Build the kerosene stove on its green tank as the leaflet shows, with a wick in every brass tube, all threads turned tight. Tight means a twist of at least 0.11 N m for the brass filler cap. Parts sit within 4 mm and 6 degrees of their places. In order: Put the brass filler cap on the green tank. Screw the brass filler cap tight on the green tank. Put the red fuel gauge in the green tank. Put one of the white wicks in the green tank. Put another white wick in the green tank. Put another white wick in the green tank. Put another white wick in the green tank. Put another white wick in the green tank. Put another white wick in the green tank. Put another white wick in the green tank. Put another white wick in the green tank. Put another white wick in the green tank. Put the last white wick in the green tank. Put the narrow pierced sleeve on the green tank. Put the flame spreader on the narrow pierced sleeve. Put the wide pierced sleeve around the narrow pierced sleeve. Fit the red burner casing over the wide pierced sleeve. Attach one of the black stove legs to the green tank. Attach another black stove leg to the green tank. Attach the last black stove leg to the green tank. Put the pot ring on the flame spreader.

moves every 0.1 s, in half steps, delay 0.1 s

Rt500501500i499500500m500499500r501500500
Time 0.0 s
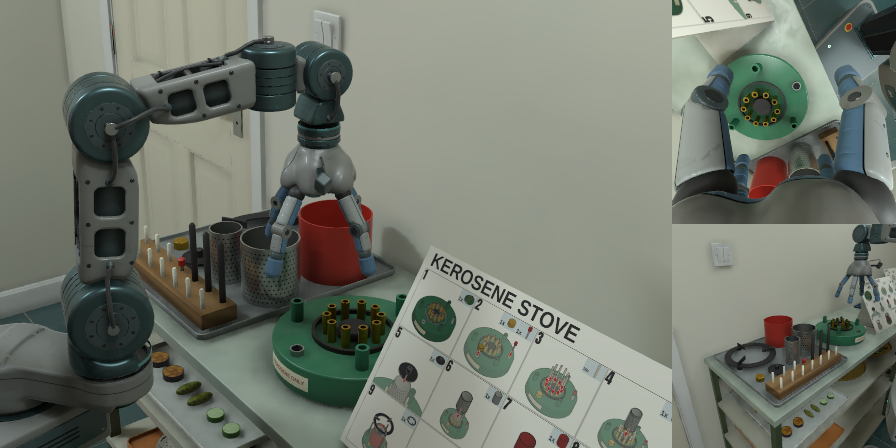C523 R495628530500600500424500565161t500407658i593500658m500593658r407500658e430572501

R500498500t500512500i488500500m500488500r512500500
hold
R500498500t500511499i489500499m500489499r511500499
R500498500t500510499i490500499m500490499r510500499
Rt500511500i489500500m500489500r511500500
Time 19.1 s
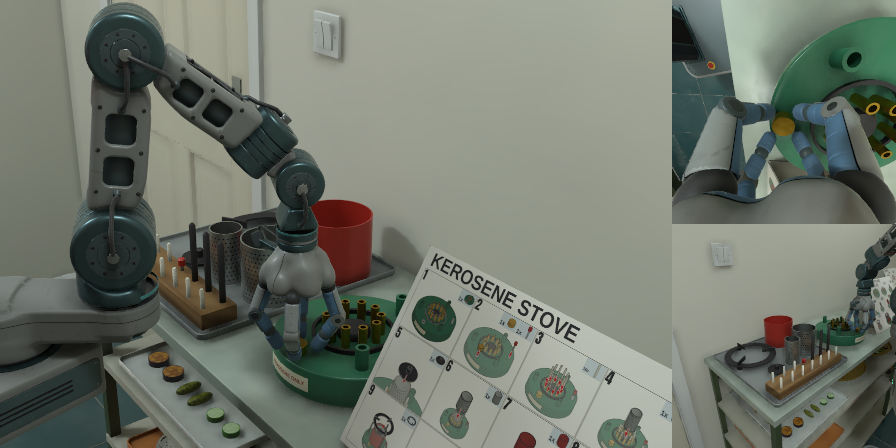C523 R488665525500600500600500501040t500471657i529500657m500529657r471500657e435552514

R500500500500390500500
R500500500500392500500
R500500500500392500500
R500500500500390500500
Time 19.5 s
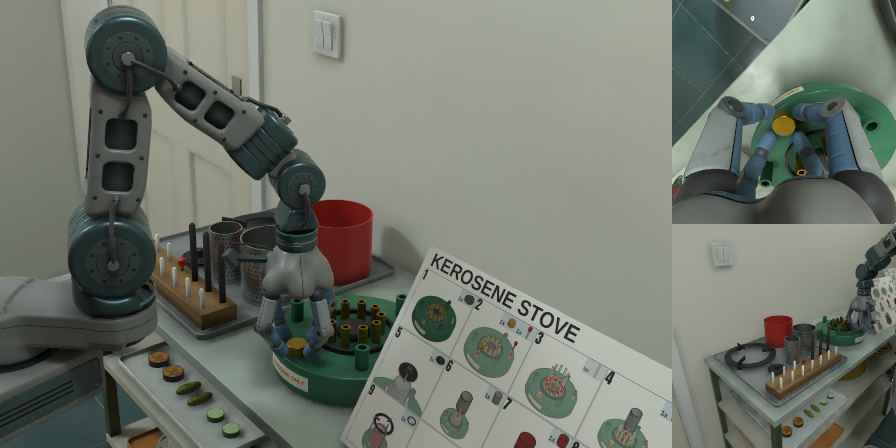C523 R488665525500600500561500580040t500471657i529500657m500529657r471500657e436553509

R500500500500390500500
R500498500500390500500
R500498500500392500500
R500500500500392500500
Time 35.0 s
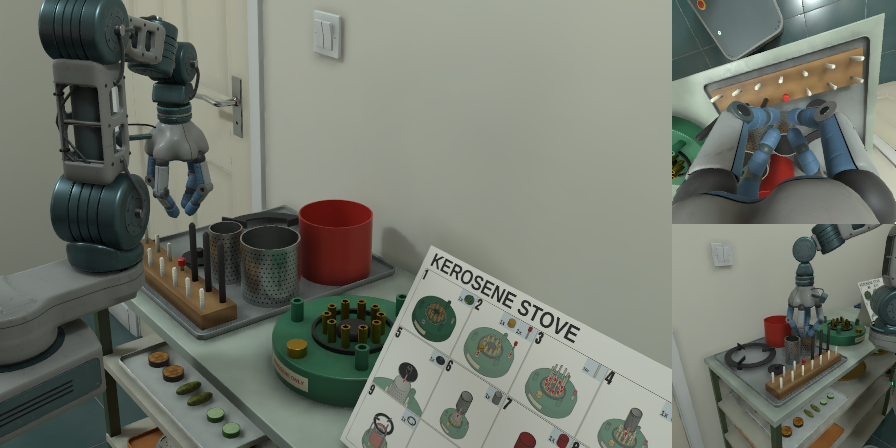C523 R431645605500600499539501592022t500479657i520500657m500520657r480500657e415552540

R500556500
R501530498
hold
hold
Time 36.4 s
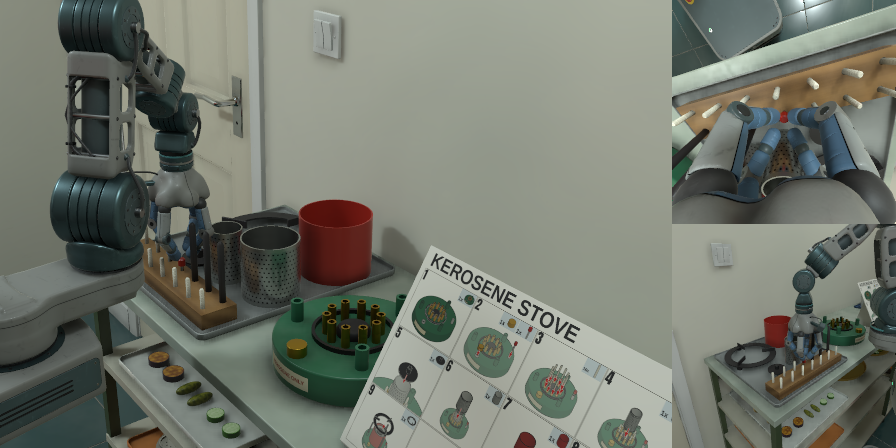C523 R431667605500600500540500592022t500479657i520500657m500520657r480500657e418553553

R498518499
hold
R500500500
hold
Rt500504500i496500500m500496500r504500500
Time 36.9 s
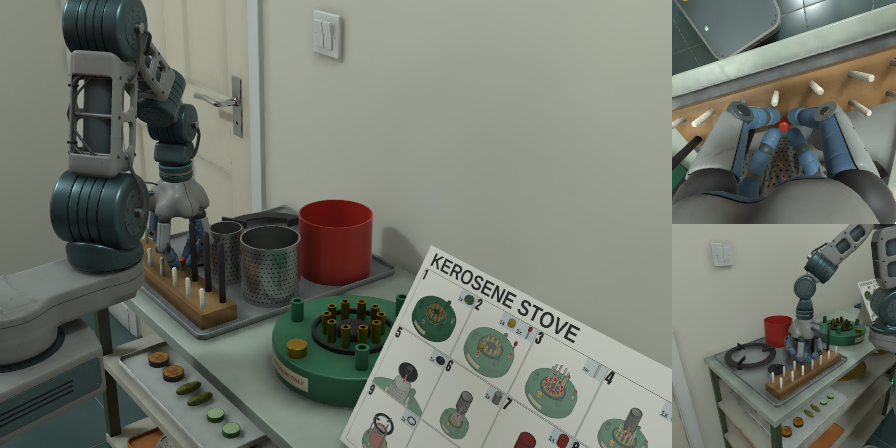C523 R431670605500600500540500592022t500479657i520500657m500520657r480500657e419554554

hold
Rt500505500m500495500r504500500
Rt500505500i496500500m500495500r505500500
Rt500505500i496500500m500495500
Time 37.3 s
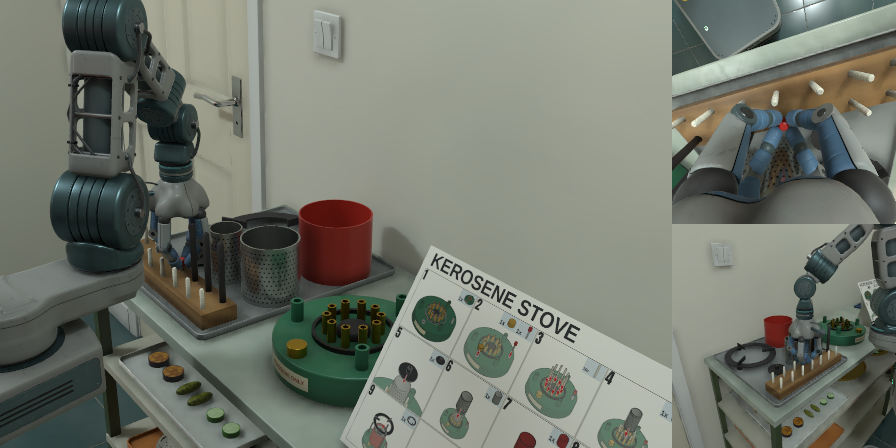C523 R431670605500600500540500592013t500484657i517500657m500516657r484500657e419554554

Rt500499500i496500500m500501500r505500500
Rt500502498i497500498m500496497r503500498
Rt500506496i492500495m500490494r509500495
Rt500511495i487500492m500484492r514500492
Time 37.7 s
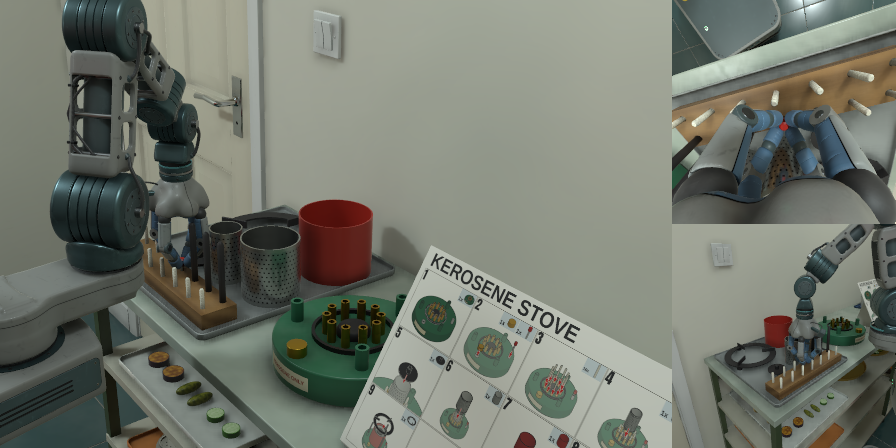C523 R431669605500600500540500592011t500485657i515500657m500515657r485500658e419554554

Ri486500492m500485492r514500492
Ri487500493
hold
hold
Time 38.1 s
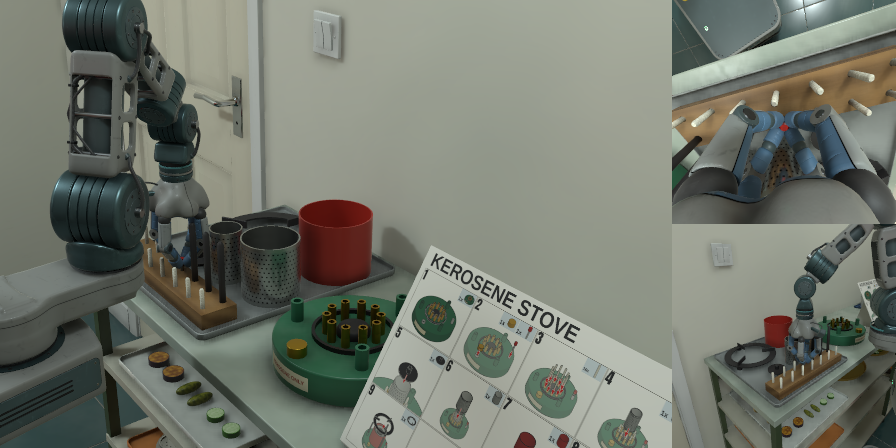C523 R431670605500600500540500592009t500486657i514500656m500514657r486500657e419554554

R500476500
R500448500
R501420498
R503404499
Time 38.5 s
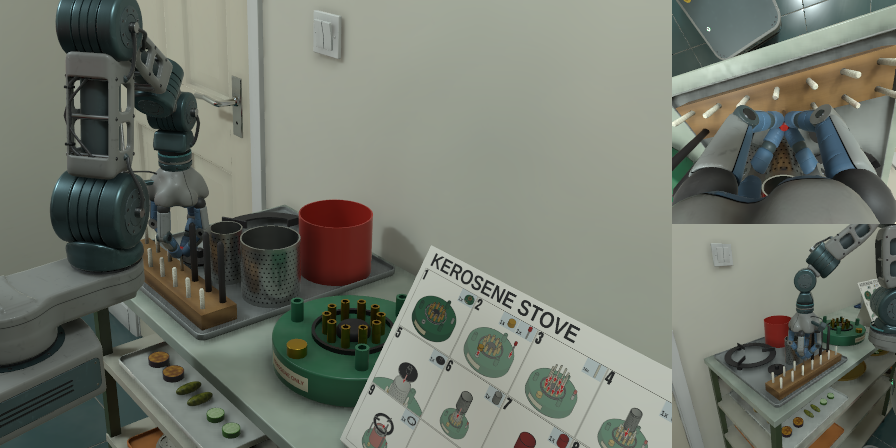C523 R431660605500600501540499592009t500486657i514500656m500514657r487500657e417552547

R509396494
R519396486
R536406474
R556420462e511500454
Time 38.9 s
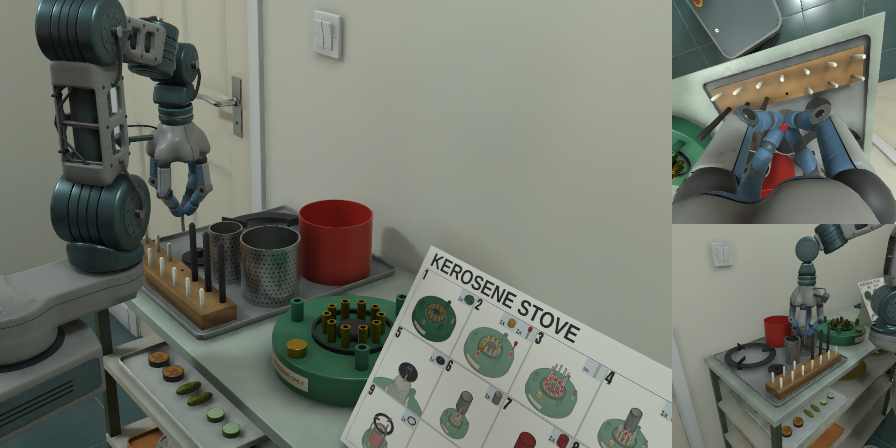C523 R433640603500600501540499592009t500486657i514500656m500514657r487500657e415552538

R573444447
R584468438
R588490436
R589502437
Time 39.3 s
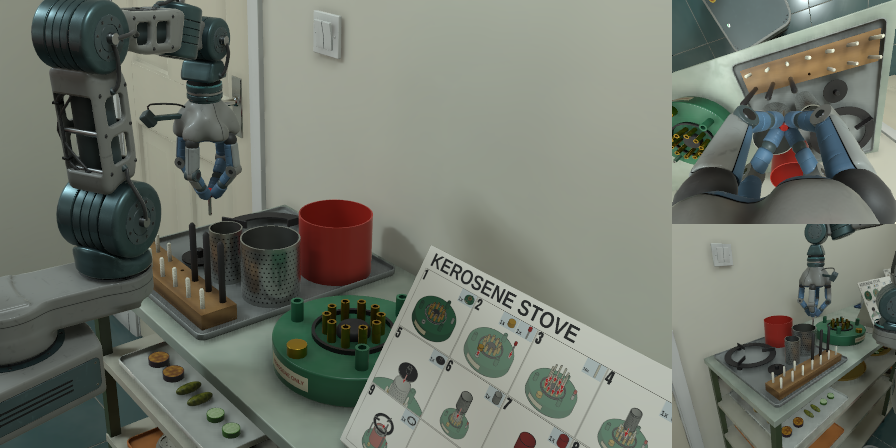C523 R449630591500600501540499592009t500486657i514500656m500514657r487500657e417552528

R590510435
R590512435
R590510435
R589510437
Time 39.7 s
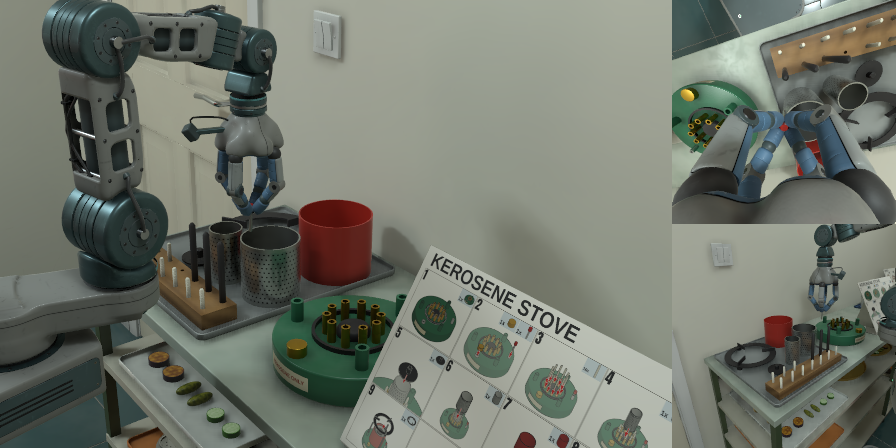C523 R471632576500600501540500592009t500486657i514500656m500514657r487500657e423552524

R588510436
R588512436
R588512436
R590510435
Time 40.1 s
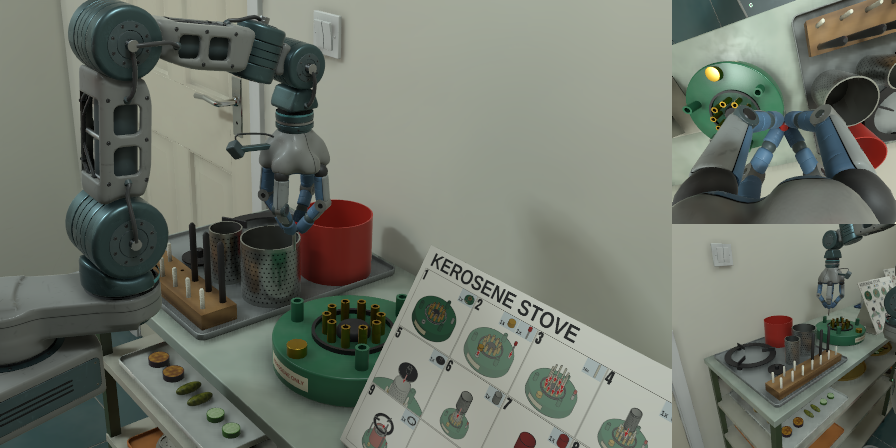C523 R488634563499600501540500592009t500486657i514500656m500514657r487500657e430552523

R590510435
R588510436
R588510436
R589510437
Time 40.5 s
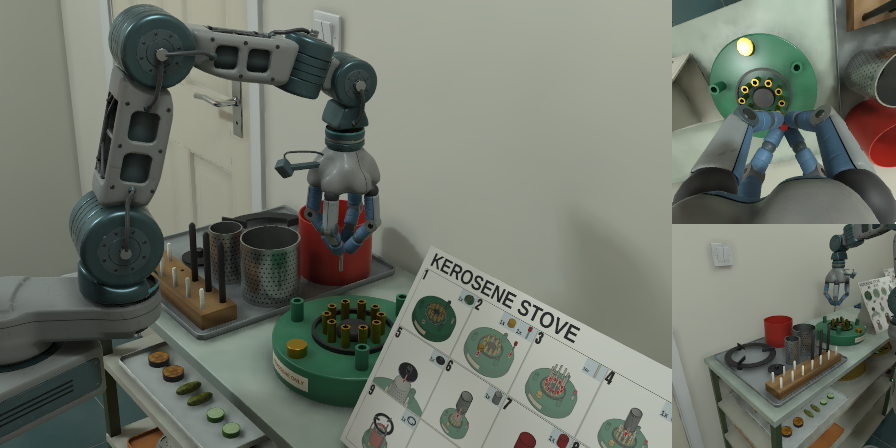C523 R509637548499600501540500592009t500486657i514500656m500514657r487500657e445555521

R589512437
R587512437
R582518441
R572528449
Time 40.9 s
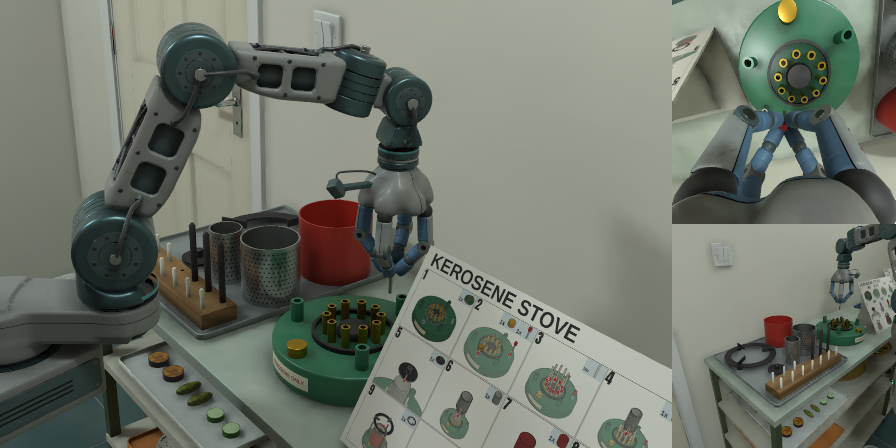C523 R528640534499600500540500592009t500486657i514500656m500514657r487500657e459561518

R544538469
R518542488
R502526501
hold
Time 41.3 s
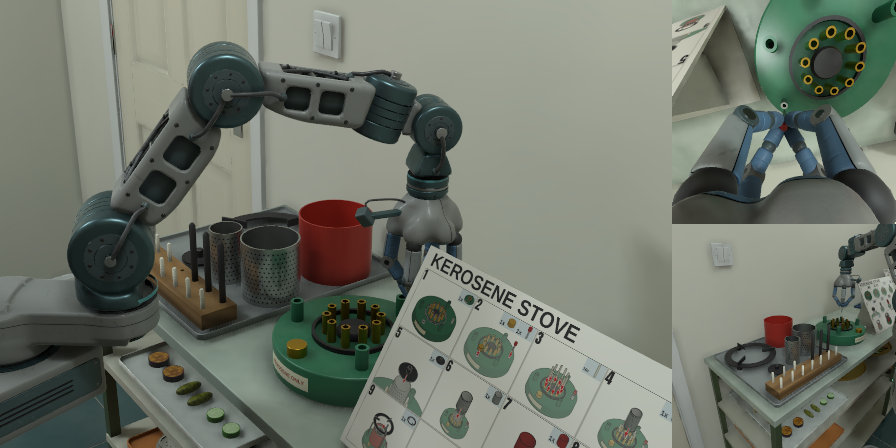C523 R534647530500600500540500592009t500486657i514500656m500514657r487500657e465565517

R499500502
hold
hold
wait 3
R500514500
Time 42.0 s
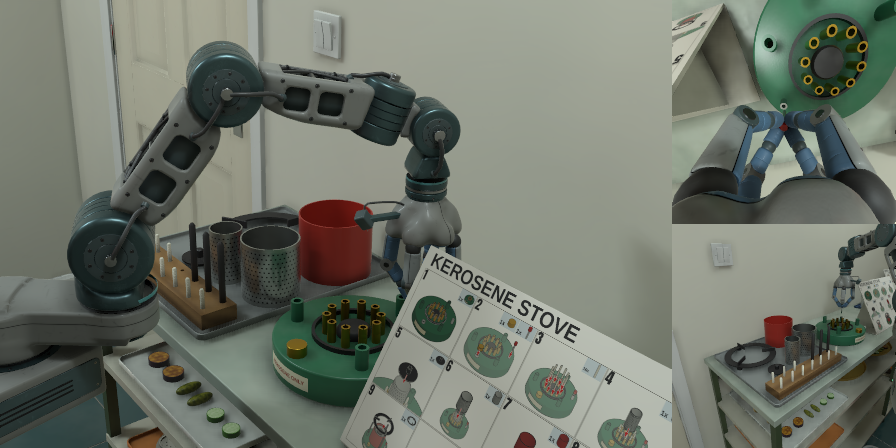C523 R534647530500600500540500592009t500486657i514500656m500514657r487500657e465565517

R499526497
R499522497
Rm500486493r514500492
hold
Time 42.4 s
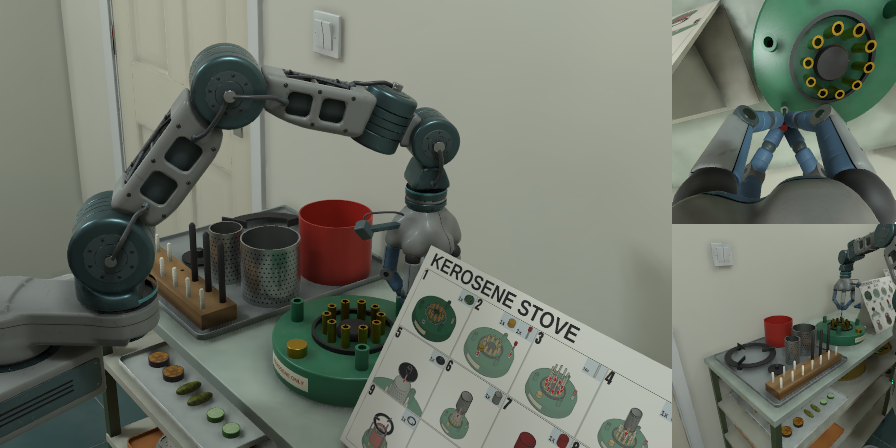C523 R534651530500600500540500592009t500486657i514500656m500514657r487500657e466565517

hold
R500506500
R499512502
R499510502
R500504500
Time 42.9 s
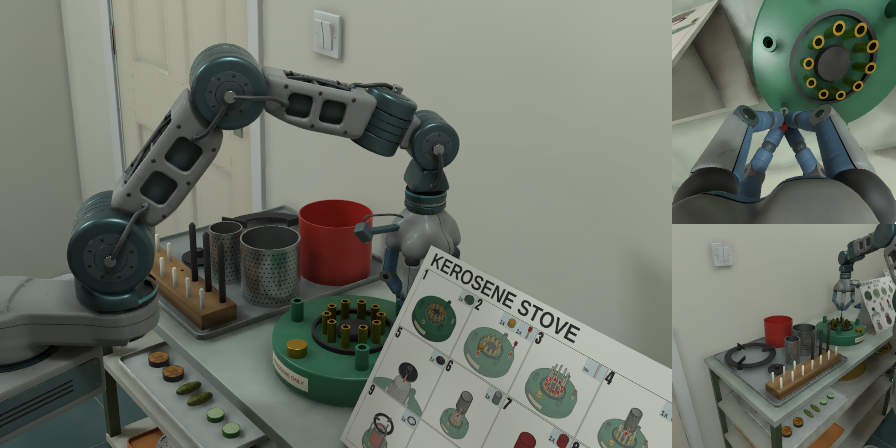C523 R534652530500600500540500592009t500486657i514500656m500514657r487500657e466566517

hold
hold
R500512500
R500522500
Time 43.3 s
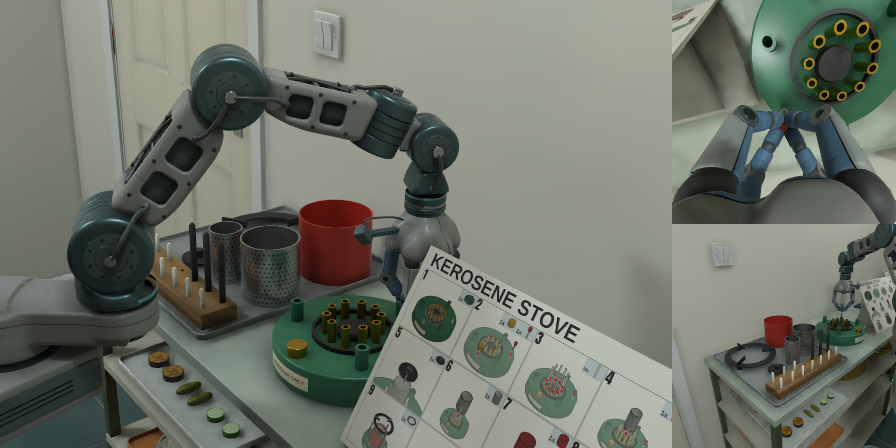C523 R534653530500600500540500592009t500486657i514500656m500514657r487500657e466566517

R500524500
R500520500
R500512500
hold
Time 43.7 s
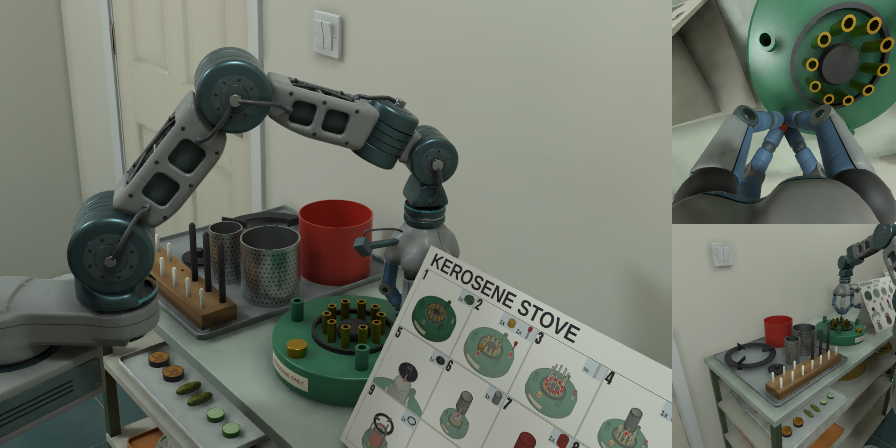C523 R534658530500600500540500592009t500486657i514500656m500514657r487500657e467567517

R500500500
hold
Rt500507497i490500495m501490495r511500494
Rt500502499i497500498m500496498r504500498
Rt500499500i501500500m500501500r499500500
Rt500497500i503500500m500503500r497500500
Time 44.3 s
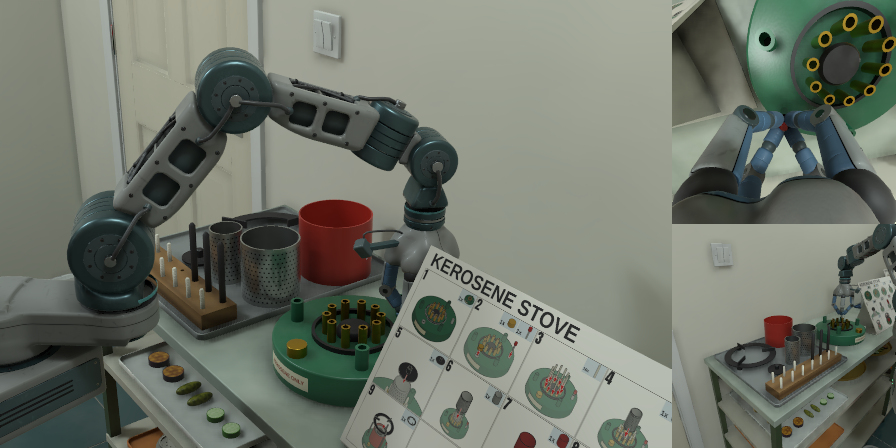C523 R534658530500600500540500592010t500486657i515500657m500514657r486500657e468567517

Rt500496500i504500500m500504500r496500500
hold
Rt500497500i502500500m500503500r497500500
Rt500498500
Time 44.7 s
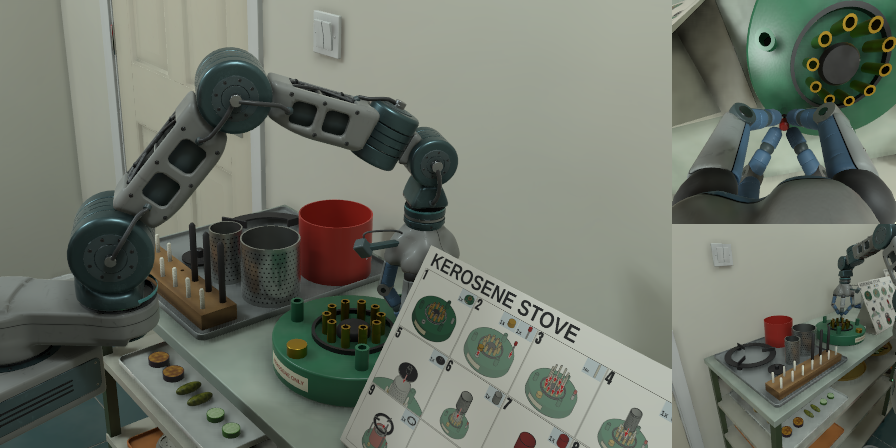C523 R534658530500600500540500592018t500482657i519500657m500518657r482500657e468567517

Ri501500500m500502500r498500500
Rt500499500
hold
hold
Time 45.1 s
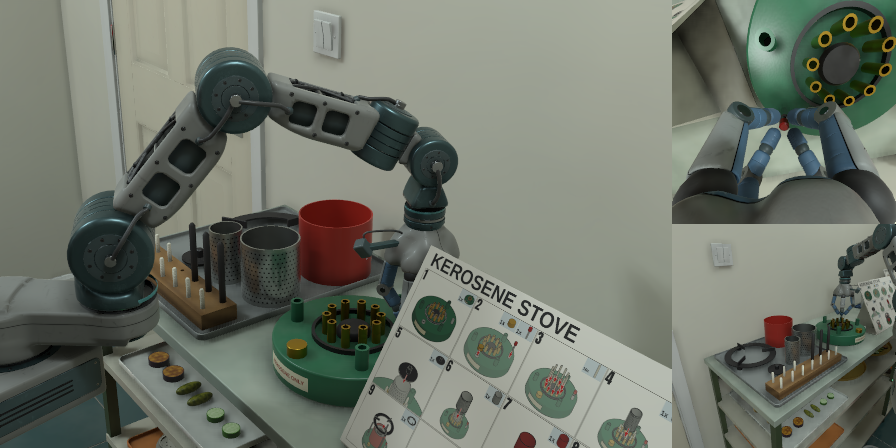C523 R534658530500600500540500592021t500480657i520500657m500520657r480500657e468567517

hold
hold
R500476500m500499500r501500500
R495454504t500503499i495500499m500494498r505500498
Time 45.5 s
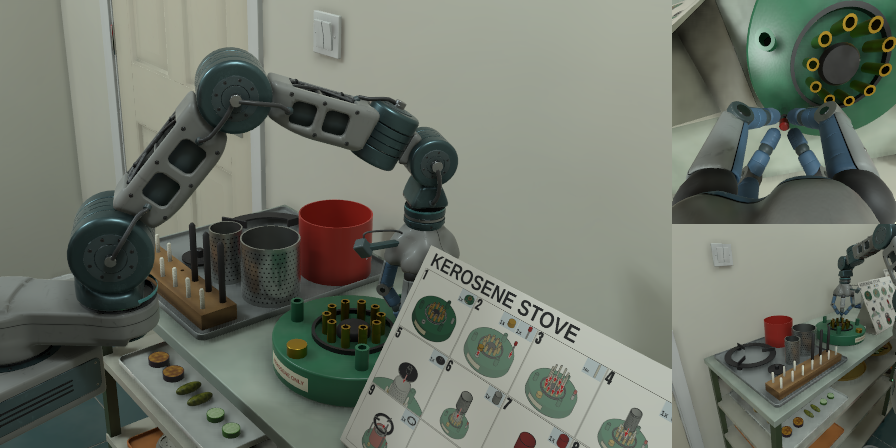C523 R534658530500600500540500592022t500480657i520500657m500520657r480500657e468567517

R468450515t500503500i498500500m500497500r502500500
R439458527499498502500t500503499i497500499m500496499r504500499
R419468536t500501501i500500501m500501501r500500501e433462499
R409476541500498500500t500502499i496500499m500496499r504500499
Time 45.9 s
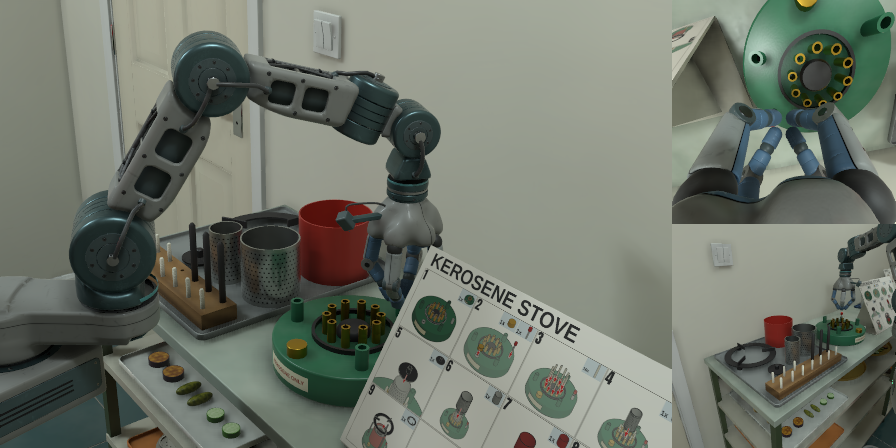C523 R523647535500600500539500592015t500483657i517500656m500516656r484500656e456560517

R404480540t500499501i502500501m500502501r498500501
R402480543i501500501m500501501r499500501
R405482543499498502500t500499501
R405482543
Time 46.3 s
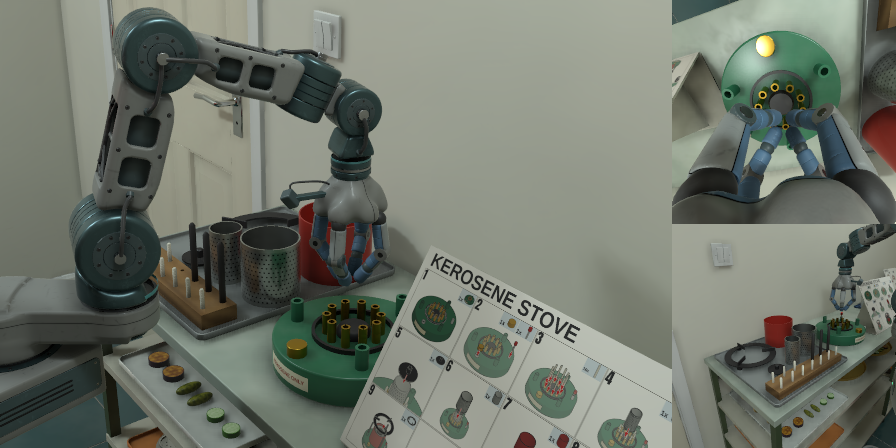C523 R503643544501600500538500593016t500482658i517500657m500517657r483500657e439553517

R405482543501498503500
R402480543
R403480542
R405482543499498502500
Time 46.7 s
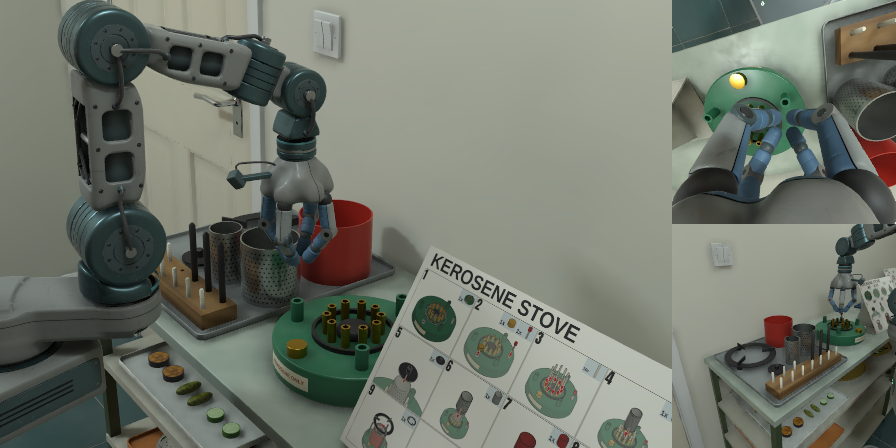C523 R482639553501600500537499593016t500482658i518500658m500517658r483500658e424552515

R405482543
R405482543501498503500
R405480543501498503500
R405486543
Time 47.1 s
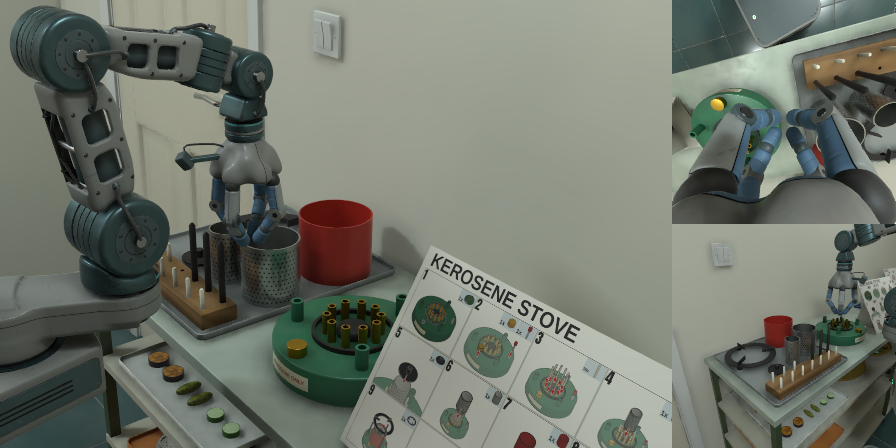C523 R462635561501600500536499593016t500482658i518500658m500517658r483500658e413554510

R410508542499498502500
R422536535e496508495
R451562523
R480578508
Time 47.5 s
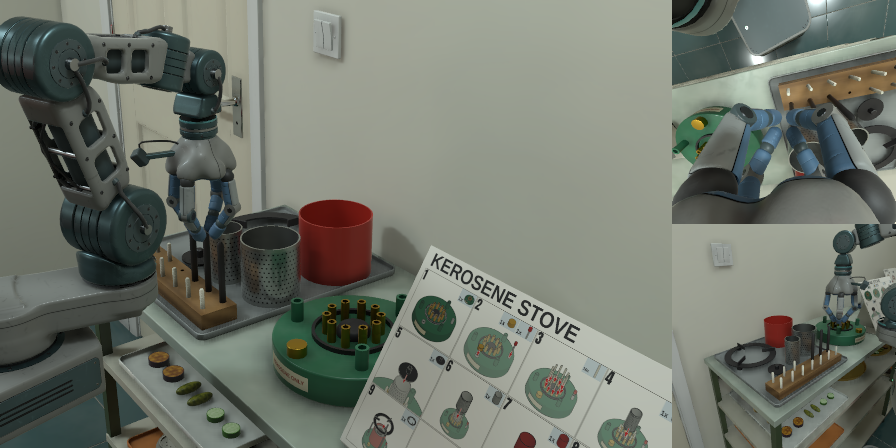C523 R446642568501600499535500594016t500483658i518500658m500517658r483500658e411556509

R496570502e522488521
R500550500e529490514
R501526498e519494503
hold
